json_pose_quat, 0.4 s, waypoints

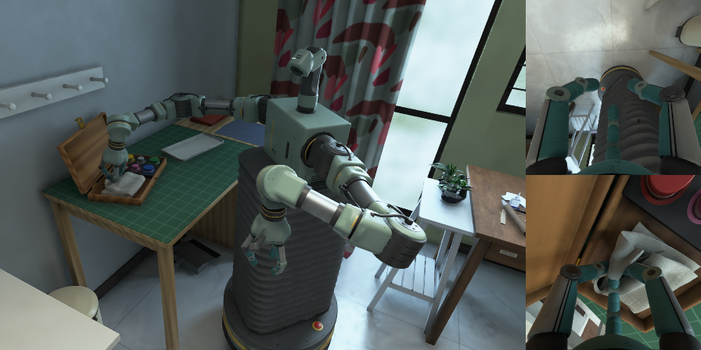R 646 -351 47, 20 -11 -97, -87 43 -23, 6, tips 0 -12 144, 7 7 144, -10 6 144. L 325 381 175, 0 0 -100, 93 -37 0, 48, tips 0 32 146, 28 -16 147, -28 -16 147. Base. Camera 656 945 817, -40 -76 -51, -91 42 8
{"right": {"position": [0.646, -0.351, 0.047], "rotation": [0.057, -0.522, 0.845, -0.101], "gripper": 0.006, "thumb": [0.000, -0.012, 0.144], "index": [0.007, 0.007, 0.144], "middle": [-0.010, 0.006, 0.144]}, "left": {"position": [0.325, 0.381, 0.175], "rotation": [0.000, -0.827, -0.562, -0.001], "gripper": 0.048, "thumb": [0.000, 0.032, 0.146], "index": [0.028, -0.016, 0.147], "middle": [-0.028, -0.016, 0.147]}, "base": [0.000, 0.000, 0.000]}

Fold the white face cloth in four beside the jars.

{"right": {"position": [0.617, -0.336, 0.082], "rotation": [0.050, -0.523, 0.846, -0.088], "gripper": 0.000, "thumb": [0.000, -0.004, 0.141], "index": [-0.002, -0.001, 0.137], "middle": [0.003, -0.002, 0.136]}}
